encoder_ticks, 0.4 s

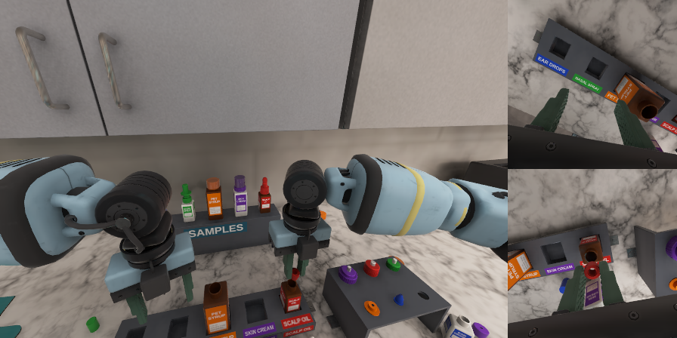R joints 128 27 -90 101 102 -93 63, 471 -89 137, 0 0 -100, 21 -98 0, 20. L joints 140 41 -101 121 -72 86 -74, 402 156 142, 1 0 -100, 47 -88 0, 64. Torso joints 422. Base. Camera 199 0 471, 94 0 -34, 0 -100 0
3500,2356,1020,3201,3211,988,2761,20,3641,2517,901,3429,1233,3022,1203,64,422,0,0,2048

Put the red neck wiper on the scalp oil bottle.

3478,2351,994,3200,3185,1019,2759,0,3640,2517,901,3430,1232,3022,1204,64,422,0,0,2048
